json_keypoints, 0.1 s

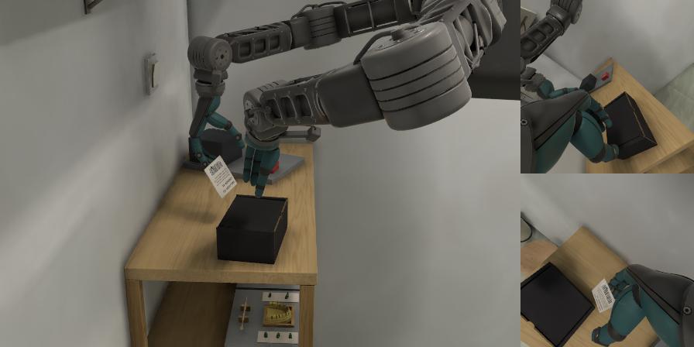R 506 50 1041, -55 -17 -82, 79 19 -58, 68, tips 15 8 124, 21 96 125, 4 86 126, -12 84 121. L 380 217 1041, 20 -1 -98, -24 97 -6, 32, tips 15 -23 124, 21 -70 126, 4 -69 125, -12 -69 121. Base. Camera 86 1262 1473, 25 -90 -35, -96 -27 -1
{"right": {"points": [572.7, 70.6, 1138.5, 471.3, 41.6, 1066.2, 541.3, 58.6, 1015.1], "thumb": [15.0, 7.5, 124.5], "index": [21.1, 96.0, 125.4], "middle": [4.0, 85.7, 125.8], "ring": [-12.4, 84.5, 121.5]}, "left": {"points": [355.9, 218.5, 1158.2, 373.8, 242.6, 1039.2, 386.4, 192.4, 1042.2], "thumb": [15.0, -23.0, 124.2], "index": [21.0, -70.1, 125.8], "middle": [3.6, -69.5, 125.4], "ring": [-12.1, -69.4, 121.4]}, "base": [0.0, 0.0, 0.000]}

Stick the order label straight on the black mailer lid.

{"right": {"points": [571.0, 74.5, 1144.3, 469.5, 48.6, 1072.7, 534.2, 62.8, 1023.4], "thumb": [15.0, 11.5, 124.5], "index": [21.2, 96.0, 125.4], "middle": [4.0, 80.7, 125.8], "ring": [-12.5, 79.5, 121.5]}, "left": {"points": [353.6, 210.7, 1154.4, 373.1, 231.9, 1035.5, 384.0, 185.1, 1038.7], "thumb": [15.0, -25.7, 124.2], "index": [21.1, -67.7, 125.8], "middle": [3.6, -66.9, 125.4], "ring": [-12.1, -67.5, 121.4]}, "base": [0.0, 0.1, 0.000]}
